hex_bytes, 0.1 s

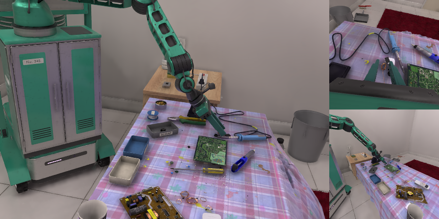R 301 664 1184, 68 73 -6, -9 0 -100, 36. Camera 682, 3 44 90, 100 -7 0

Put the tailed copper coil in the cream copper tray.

800800800800800800FDF
